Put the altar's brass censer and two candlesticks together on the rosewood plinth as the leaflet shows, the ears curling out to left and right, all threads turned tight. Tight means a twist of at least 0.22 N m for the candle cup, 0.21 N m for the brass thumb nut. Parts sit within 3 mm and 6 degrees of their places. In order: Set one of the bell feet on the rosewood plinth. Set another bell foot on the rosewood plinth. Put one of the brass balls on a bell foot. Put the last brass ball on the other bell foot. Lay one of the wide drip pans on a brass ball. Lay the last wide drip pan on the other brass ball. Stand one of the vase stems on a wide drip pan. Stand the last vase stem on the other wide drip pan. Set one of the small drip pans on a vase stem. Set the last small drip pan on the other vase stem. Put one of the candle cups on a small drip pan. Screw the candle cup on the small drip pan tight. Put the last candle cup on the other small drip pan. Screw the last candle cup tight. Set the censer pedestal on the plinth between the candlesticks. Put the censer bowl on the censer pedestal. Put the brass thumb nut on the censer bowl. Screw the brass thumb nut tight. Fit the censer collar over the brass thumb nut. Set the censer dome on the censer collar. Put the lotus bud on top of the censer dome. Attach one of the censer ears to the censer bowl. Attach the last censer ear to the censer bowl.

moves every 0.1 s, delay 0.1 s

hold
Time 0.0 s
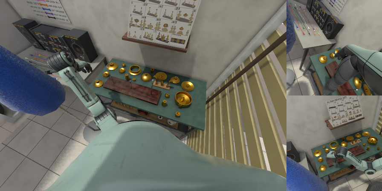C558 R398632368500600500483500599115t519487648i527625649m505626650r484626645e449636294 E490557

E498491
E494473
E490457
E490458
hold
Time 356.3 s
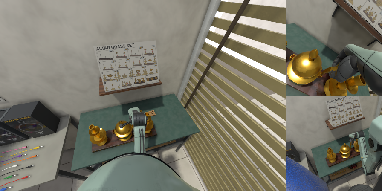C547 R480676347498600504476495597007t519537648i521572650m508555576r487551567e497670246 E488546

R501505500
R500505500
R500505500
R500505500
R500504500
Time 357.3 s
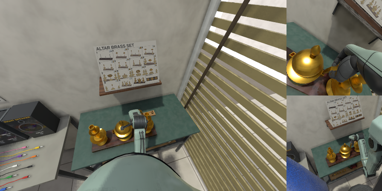C547 R480682347497600505477494597007t520537649i521572650m508555576r487551567e497670242 E488546

R500505500
R500503500
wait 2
R500501500t502511497i502490497
Rt501504499i501497499
Rt500499500i500501500
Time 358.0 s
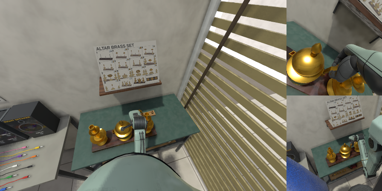C547 R480684347497600505477494597007t520537648i521572650m508555576r487551567e497670240 E488546

hold
Rt500499500
R500499500t500499500i499500500
R500493500t500497500i499503500
R500485500t500493500i499509500m500498503r500499503
R500477502500500499500t500491500i499511499m500499504r500497507
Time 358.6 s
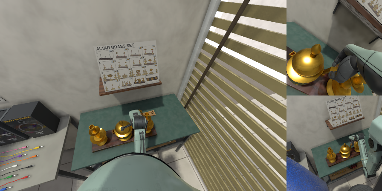C547 R480682347497600505477494597013t519533649i521576650m508554576r487551567e497670241 E488546

R501473505500500497500t500492500i499510500m500499509r500498509
R506474516501500494500t500496500r500498507
R510481528501500491500i500502500m499500507r500500505
R512495538501500489500m499499504r500500503
R511508544502500489500m500499504r500500502
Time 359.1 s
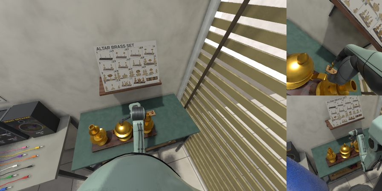C547 R484670356507599507476495597026t519525649i520587650m508553586r487548578e496669255 E488546

R509517543503499489500m500500502
R508524541503499490500m500501502
R506529537503499490500
R506532535504498491500
R506536533504498491500
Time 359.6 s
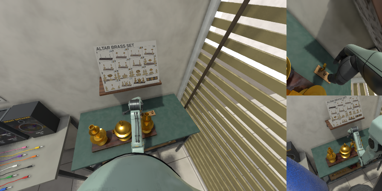C547 R489682379527596510474497597026t519525649i520587650m508553589r487548579e494665268 E488546

R506537530503499491500
R505533523503499492500
R505527517503498494500
R503520509503498496500
R501512503502499497500
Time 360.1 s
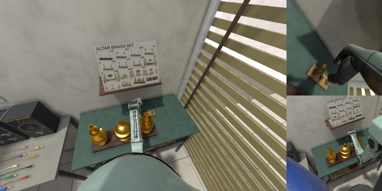C547 R493698392540591514471498596026t519525649i520587650m508553590r487548579e493664273 E488546

R500507500
hold
R500501499
hold
hold
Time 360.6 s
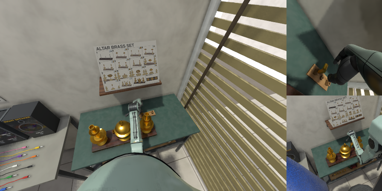C547 R493701393541590515471497596026t519525649i520587650m508553590r487548579e493664272 E488546

hold
R500506500t500504500i500497500
R501512500t500505500i500496500
R501515500501500500500t500505500i500496500
R500515500t500504500i500496500
R500513500t500504500i500495500
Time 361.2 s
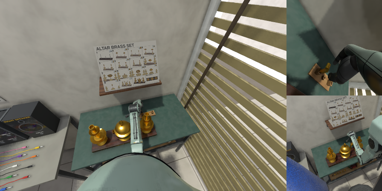C547 R494705393541590516471497596020t519529649i520584650m508553590r487548579e493664271 E488546

R500509500t500504500
R500506500t500504500i500495500
R500504500t500504500i501495500
R500502500t500504500i501495500
Rt500504500i501495500
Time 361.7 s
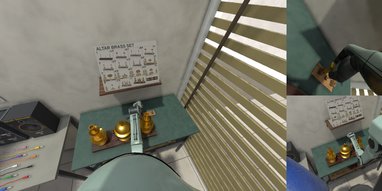C547 R494710393541590516471496596011t520535649i521578650m508553590r487548579e493665271 E488546

Rt500504500i500495500
Rt500503499i500497499
Rt501508497i501492497m500500497r500500498
Rt501514495i502487495m500499496r500500496
Rt501515496i502486496
Rm500500496r500500496
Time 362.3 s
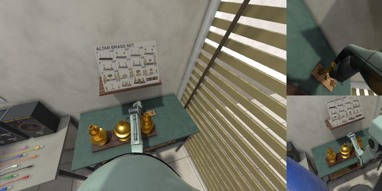C547 R494710393541590516471496596006t520538648i521574650m508553587r487548577e493665270 E488546

Rm500500496r500500497
Rm500500496r500500497
R500498500m500500496r500501497
R500491500
R500482500m500500496r500501497
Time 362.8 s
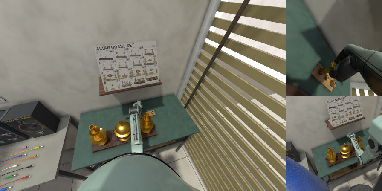C547 R494710393541590516471496596006t520538648i521574650m508552582r487549572e493665270 E488546

R500475500
R498470499m500500497r500501497
R490467496
R481465493m500501498r500502499
R470467489
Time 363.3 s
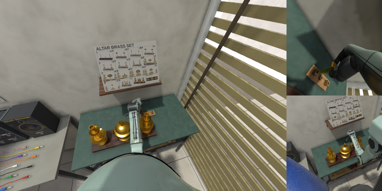C547 R492696392541590517471496595006t520538648i521574650m508553577r487550568e492664272 E488546

R461470485
R457475482499501500500
R455478481
R454481480500501500500
R454483479500501500500
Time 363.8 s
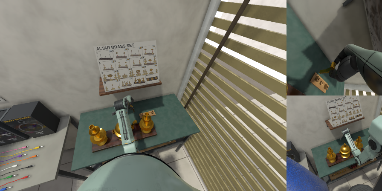C547 R471681384541590516471496596006t519538648i521574650m508554576r487552568e486664272 E488546

R455484476499501500500
R455485474499501500500
R457487471500502500500
R459490467
R464492462499501500500
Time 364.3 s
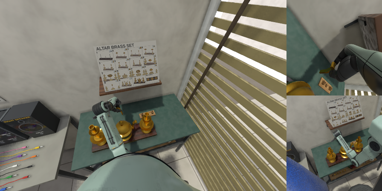C547 R447672370542590516474495596006t519538648i521574650m508554576r487552568e476663270 E488546

R470495457499501500500
R480499452
R490503451
R500508456
R507511465499499500500
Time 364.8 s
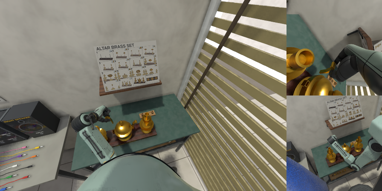C547 R433670346542590516475495597006t519538648i521574650m508554576r487552568e474665260 E488546

R507511478
R504509490
R502505497
hold
R500500500
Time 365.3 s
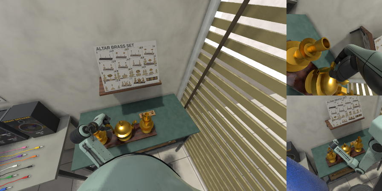C547 R435675335541590516474495596006t519538648i521574650m508554576r487552568e480668252 E488546

hold
hold
R500501500
R500503499
R500504499501500501500
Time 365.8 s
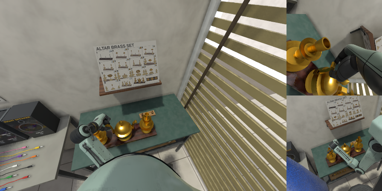C547 R435675335541590516474495596006t519538648i521574650m508554576r487552568e480668252 E488546

R501504499
R501504499
R500505499
R500505499
R500505500
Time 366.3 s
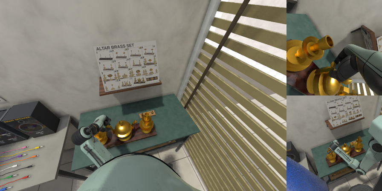C547 R435678335541590516474494596006t519538648i521574650m508554576r487552568e482668250 E488546

R500504500
R500504500
R500505499
R500505499
R500504500
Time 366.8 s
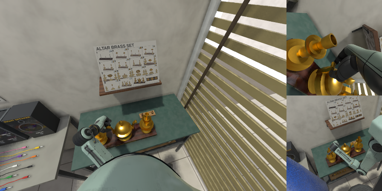C547 R435681334541590516474494596006t520538648i521574650m508554576r487552568e483668249 E488546

R500504500
R500505499
R500505499
R500503499
R500501500
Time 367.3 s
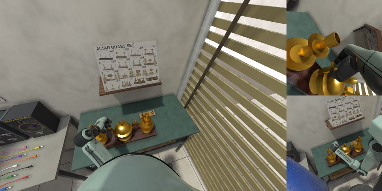C547 R435683334541590516474494596006t520538648i521574650m508554576r487552568e485669248 E488546

hold
hold
hold
R500501499t501507498i501493498
Rt501500500i500499500
R500501500t500499500i500501500
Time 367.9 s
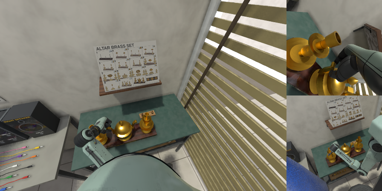C547 R435684334541590516474494596007t519538648i521574650m508554576r487552568e485669248 E488546

hold
Rt500499500i500501500
R500499500i500501500
R501493500t500495500i499505500m500500501r500500501
R501485500t500492500i499508500m500500502r500498505
R500477499501500500500t500490500i499510500m500499509r500497508
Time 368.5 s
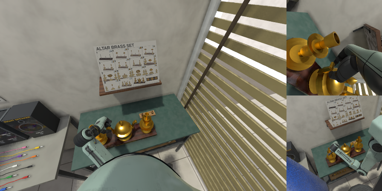C547 R436683334541590516474494596011t519535649i521577650m508554576r487552568e484669248 E488546

R500471498502500500500t500489500i499511500m500499506r500497508
R501464496503499501500t500489500i499511500m500500507r500499506
R502459492505498501500t500491500i500509500m500500506r500500504
R503457488507497501500m500500506
R504457487508496502500
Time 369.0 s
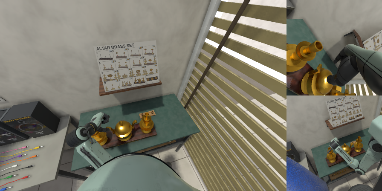C547 R436663332538589524472487595036t519518649i519595650m508552587r487549579e481668251 E488546

R504463488506497501500
R503471491504498500500
R501481495
R501489497500500500500
hold
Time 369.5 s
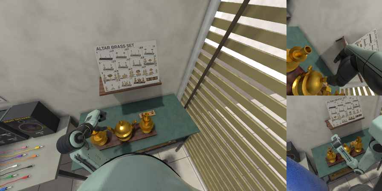C547 R437647327535588533467478592038t519517649i520596650m508553589r487549579e477667251 E488546

hold
R500500500
hold
hold
hold
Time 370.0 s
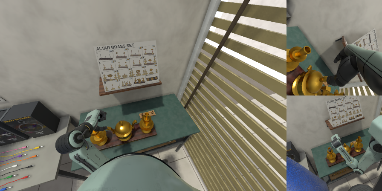C547 R438646327535588533468479592038t519517649i520596650m508553589r487549579e476667252 E488546

hold
hold
hold
